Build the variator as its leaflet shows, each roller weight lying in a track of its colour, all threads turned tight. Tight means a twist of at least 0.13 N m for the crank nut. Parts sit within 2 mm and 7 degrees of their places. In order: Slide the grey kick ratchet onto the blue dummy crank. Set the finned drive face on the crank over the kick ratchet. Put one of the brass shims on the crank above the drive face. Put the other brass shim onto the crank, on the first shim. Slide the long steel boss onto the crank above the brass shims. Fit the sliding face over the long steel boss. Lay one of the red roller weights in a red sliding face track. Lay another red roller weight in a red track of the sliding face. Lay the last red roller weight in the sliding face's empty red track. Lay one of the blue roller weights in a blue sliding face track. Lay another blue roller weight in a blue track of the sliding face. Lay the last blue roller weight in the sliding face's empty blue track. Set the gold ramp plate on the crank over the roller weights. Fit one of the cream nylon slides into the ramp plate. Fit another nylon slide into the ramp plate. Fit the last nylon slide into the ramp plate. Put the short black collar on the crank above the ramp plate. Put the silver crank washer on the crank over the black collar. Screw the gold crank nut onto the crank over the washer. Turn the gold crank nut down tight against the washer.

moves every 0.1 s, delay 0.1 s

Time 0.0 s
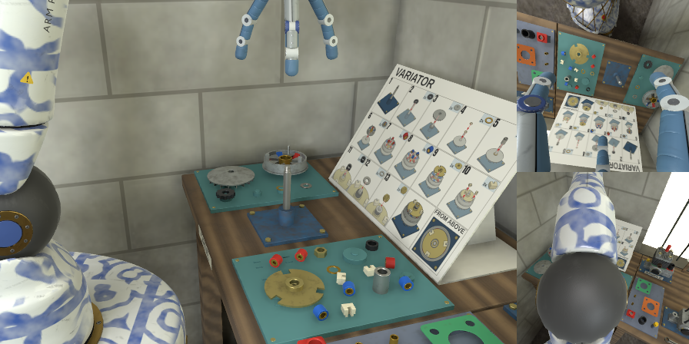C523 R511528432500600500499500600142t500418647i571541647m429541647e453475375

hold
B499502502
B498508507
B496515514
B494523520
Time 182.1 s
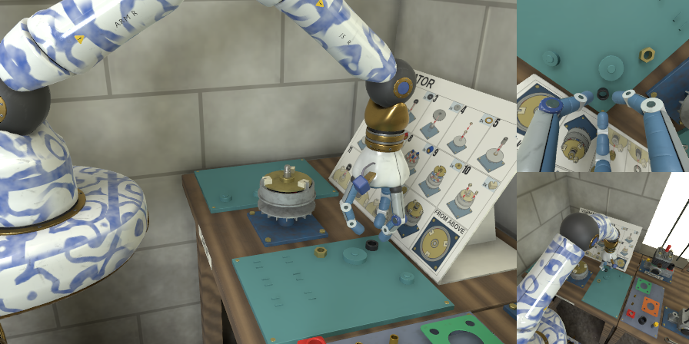C523 R549601431500600500452500588033t500475647i521512646m479512646e485492413

hold
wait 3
R500504500
R499510500
R499514499
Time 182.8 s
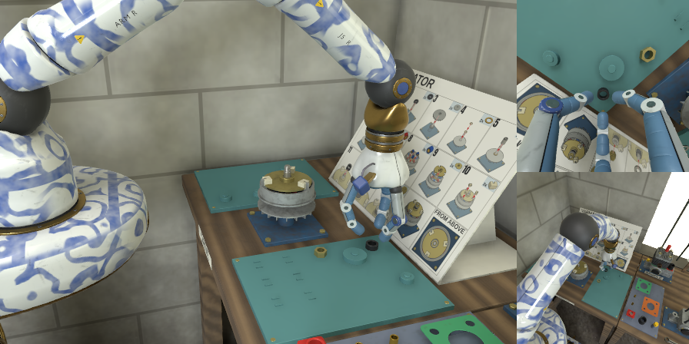C523 R549602431500600500452500588033t500475647i521512646m479512646e485492414

R500514499
R500511500
R500507500
R500503500
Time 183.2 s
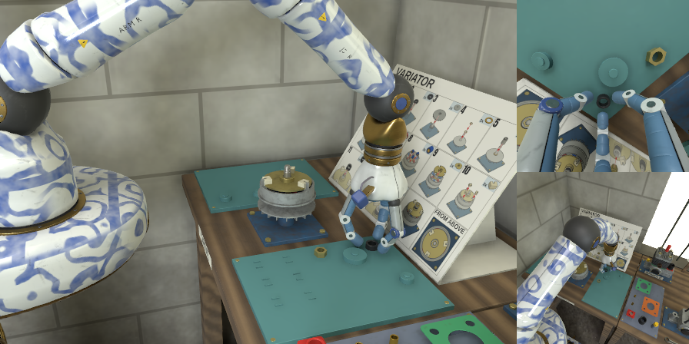C523 R549608431500600500452500588033t500475647i521512646m479512646e487495414

R500501500
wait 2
Rt500504500i497498500m503498500
hold
Rt500505500i497498500m503498500
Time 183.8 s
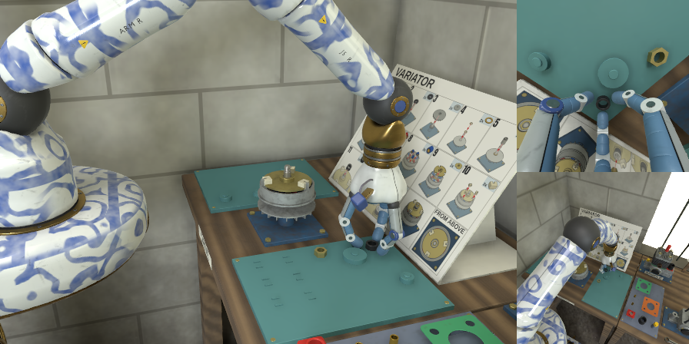C523 R549608431500600500453501588030t500477646i520512646m481511646e487495414

Rt500505500i496498500m504498500
Rt500505500
Rt500505500i496498500m504498500
Rt500505500i496498500m504498500
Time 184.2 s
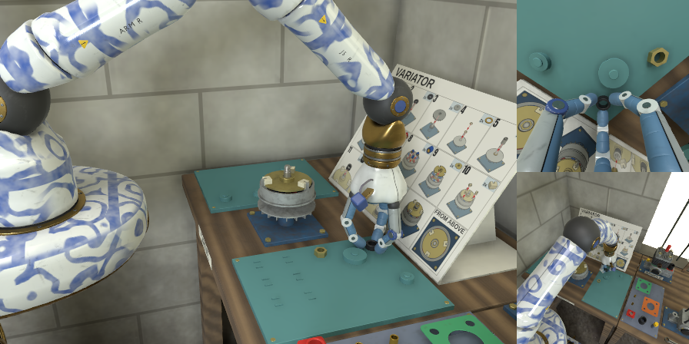C523 R549608431500600499453501588021t500482647i516510646m484509646e487495414

Rt500502499i498498499m502499499
Rt500505497i493496496m507496496
Rt500508496i489494494m511494494
Rt500508496
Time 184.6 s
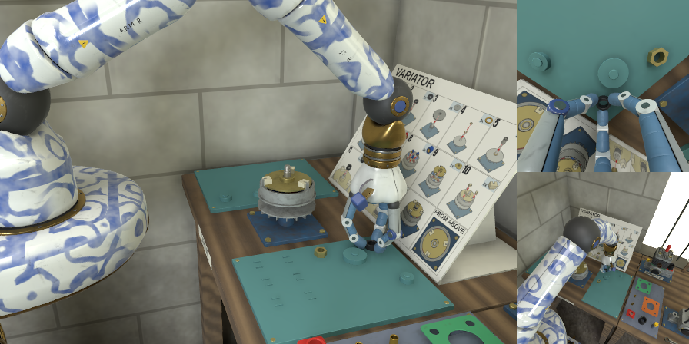C523 R549608431500600500452501588018t500484646i515509646m485508646e487495414

Rm510495495
R500499500i491494495
R500495500
R500489500
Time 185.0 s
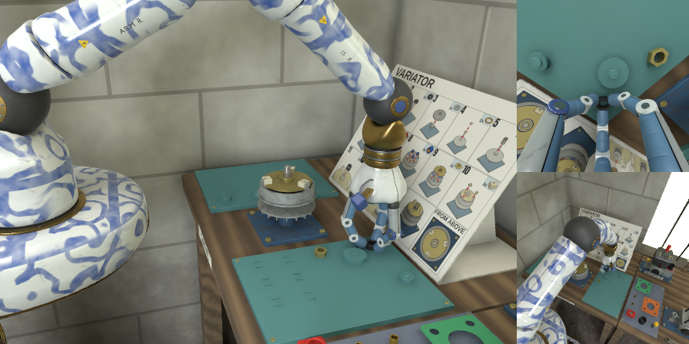C523 R549608431500600500452500588017t500484646i515509646m486508646e487495414

R499483500
R495475502
R491465506
R484460511
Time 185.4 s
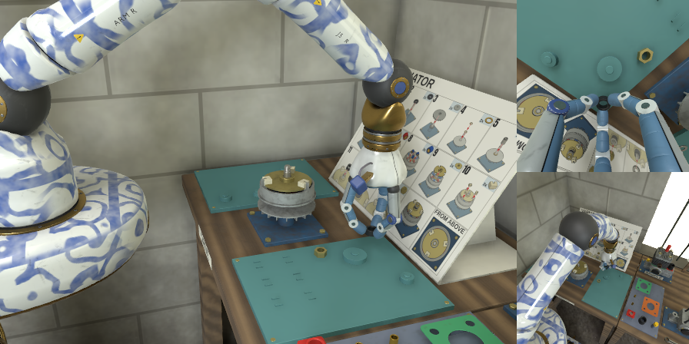C523 R548601431500600500452500588017t500484646i515509646m486508646e484491413

R476461515
R469467519
R464472522
R461478523499500501500
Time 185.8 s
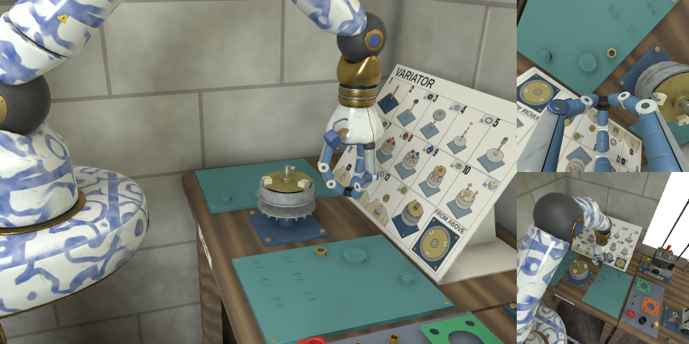C523 R537584438501600500453500588017t500484646i515509646m486508646e474478415

R460482524
R461486525
R463489523
R470493518
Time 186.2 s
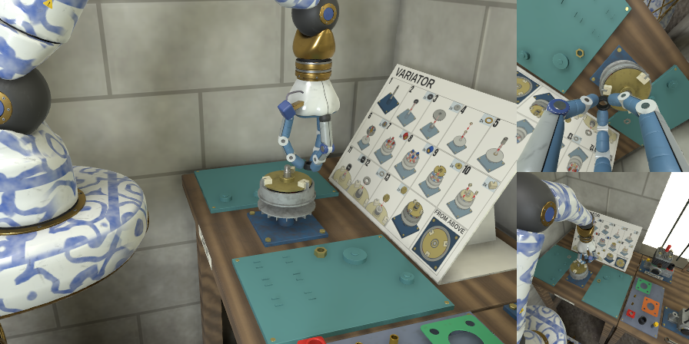C523 R522577447501600499453501588017t500484646i515509646m486508646e461468418

R479496512
R489498507
R496499503
hold
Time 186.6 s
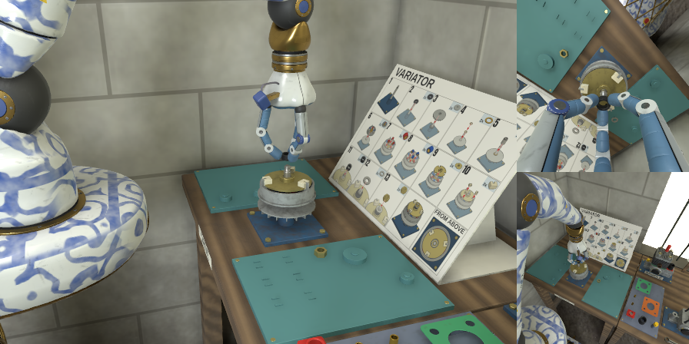C523 R512575453500600499453501588017t500484646i515509646m486508646e455464420

R500500500
hold
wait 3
R501505500
R501511500
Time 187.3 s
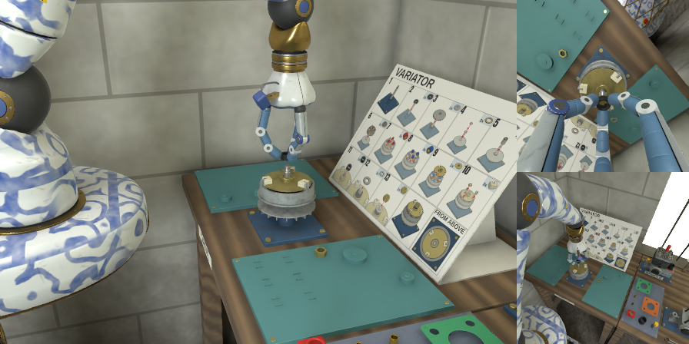C523 R512575453500600499453501588017t500484646i515509646m486508646e455464420

R501515500
R501516500e507505506
R500514500
R500509500
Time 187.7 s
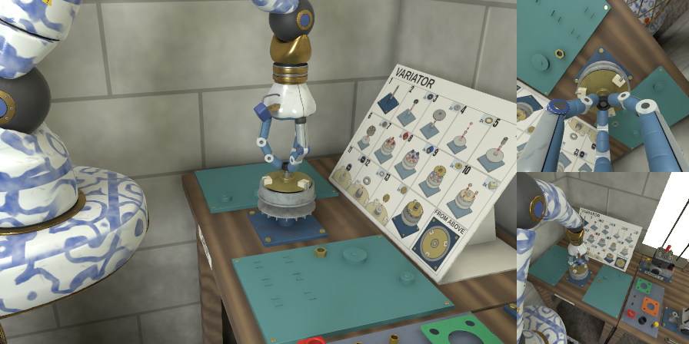C523 R513580453500600499453501588017t500484646i515509646m486508646e458467421

R500505500m511496494
hold
hold
hold
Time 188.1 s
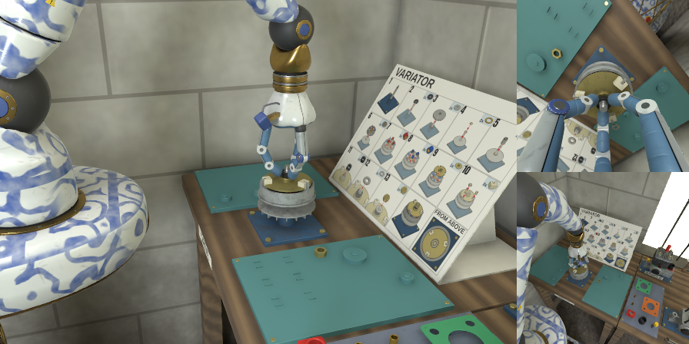C523 R513584453500600499453501588017t500484646i515509646m486509645e460467422

Rt500503499i495497498m505497498
Rt500499500i499500500m500500501
Ri501501500m499500500
Rt500499500i501501500m499501500
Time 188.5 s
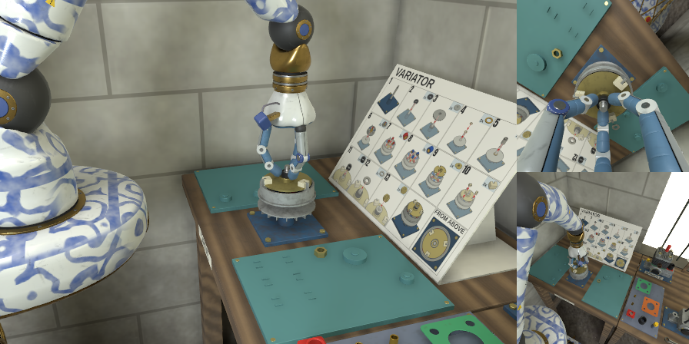C523 R513584453500600499453501588019t500483646i516509646m485509646e460467422

Rt500498499i502501499m499501499
Rt500498500m498501500
Rm499501500
Rt500498500i501500500m499501500
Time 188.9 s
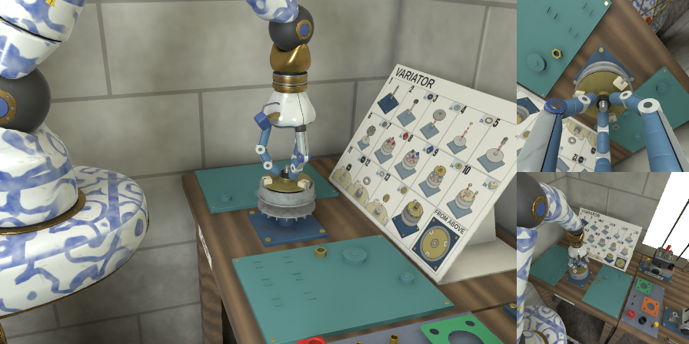C523 R513584453500600499453501588023t500481646i518510646m484510646e460467422

R500497500t500498500i501501501m498501500
R500493500
R500489500m498500501
R500488500m499500501
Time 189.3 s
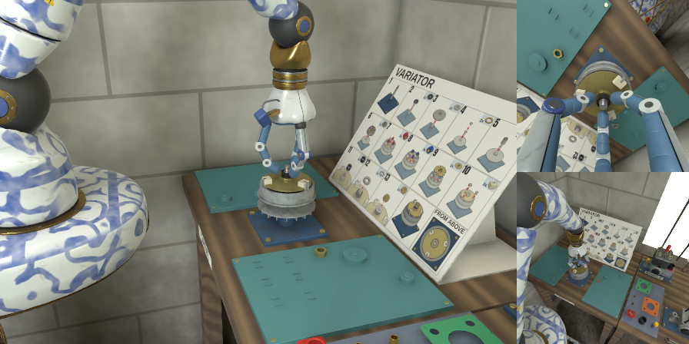C523 R513582453500600499453501588027t500479646i519511646m482511646e459467422

R500490499t500499500
hold
R500499500
hold
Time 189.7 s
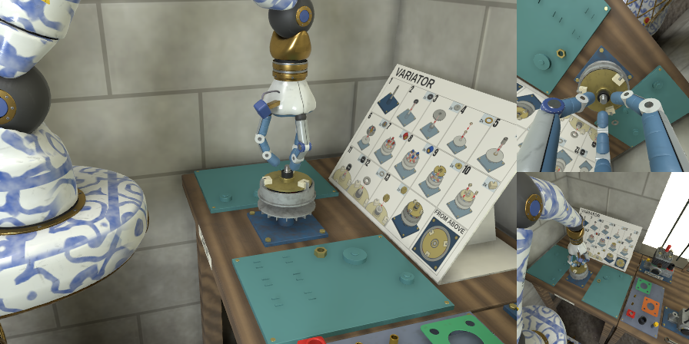C523 R513579453500600499453501588028t500478646i519511646m481511647e457466421

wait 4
Rt500497502i503501501m497502501
Rt500483505i515509504m485509504
Rt500466505i533519505m467519504
Rt500453500i544525500m460523500
Rt500457496i537522496m463522496
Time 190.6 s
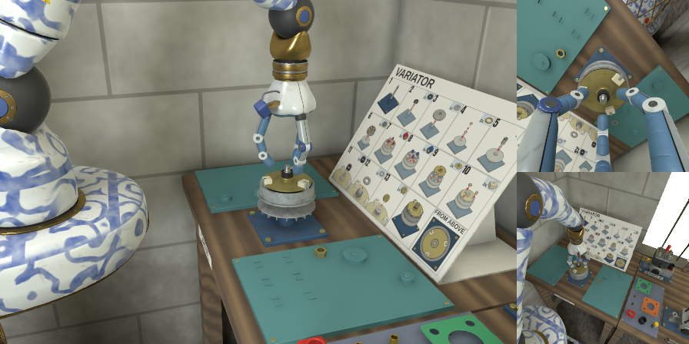C523 R513579453500600499453501588062t500460651i534519651m466519651e457466421

Rt500475495
Rt500489497
Rm496502498
hold
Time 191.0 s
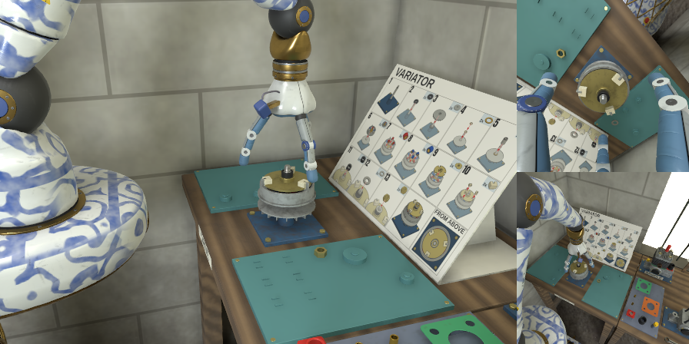C523 R513579453500600499453501588142t500420648i569540648m431540648e457466421

hold
R502500507t500507500i496497500m504497500
R505501515t500512500i491494500m509494500
R507503523t500511499i491494499m510494500
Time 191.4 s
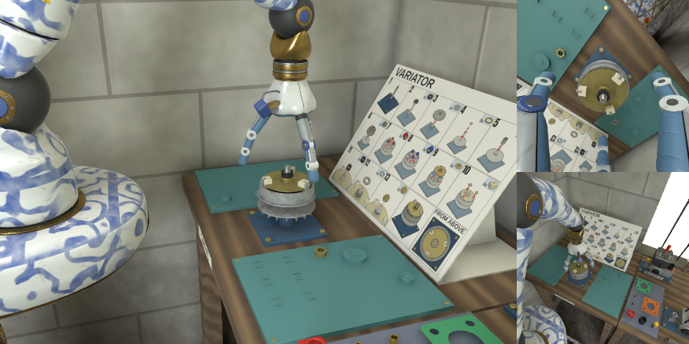C523 R513579454500600499453501588142t500418647i570541647m429541647e457466422

R509504529t500509499i492495499m509495499
R510505531t500506499i491495499m510495499
R510506531t500505500i490494500m510494500
R509508531t500505500i490494500m511494500
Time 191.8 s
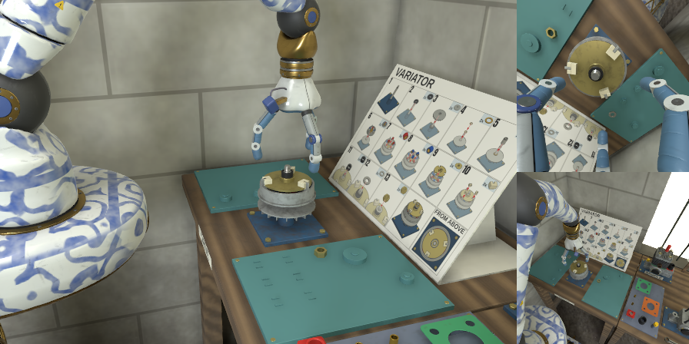C523 R517580466500600499453501588116t500433646i557533647m444533646e462471428

R509509530t500507500i489494500m511493500
R510511529t500508500i490494500m511494500
R509513529t500508500i490494498m511494497
R508516528t500508500i490494494m511494493
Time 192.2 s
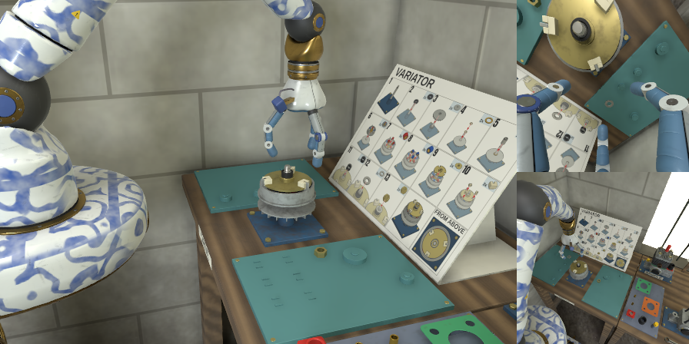C523 R521584479500600499453501588091t500441646i544525647m457525646e468478435

R508519525t500509500i490494491m511494489
R508522522t500509500i489494488m511494489
R506525519t500511495i489494491m510494493
R505528515t500512491i492495495m503498497
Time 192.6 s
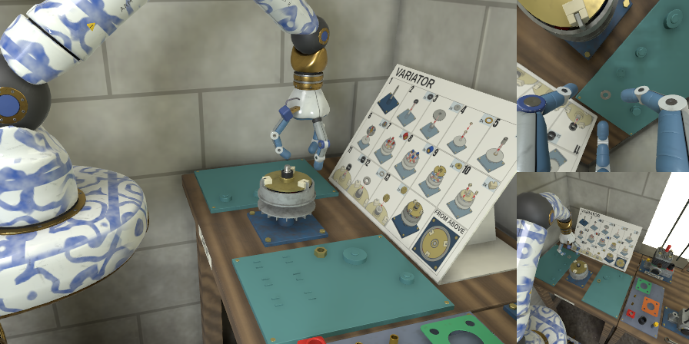C523 R524591489500600499453501588065t500451646i532518639m470518637e473487443

R503529511t500512488i497498499m503498499
R502525506t500512491i497499500m502499500
R501519502501500500500t500509495
R500510500t500504500i498499499m502499499
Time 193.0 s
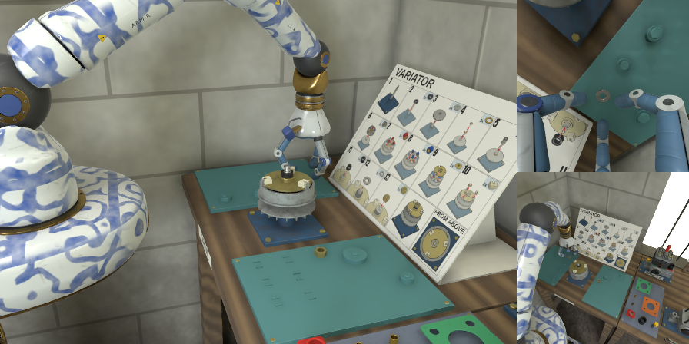C523 R526604495500600499452501588042t500468634i523513633m477514633e477496448

R500503500i491495495m509495495
Rt500497499i500499500m501500500
Rt500502498i502501501m498501501
Rt500503499
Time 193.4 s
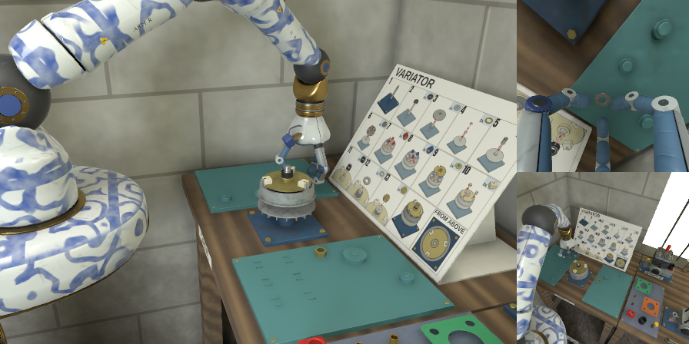C523 R526607495500600499452500588031t500471634i518511630m482511630e477498448

Ri502501501
hold
hold
R500507500
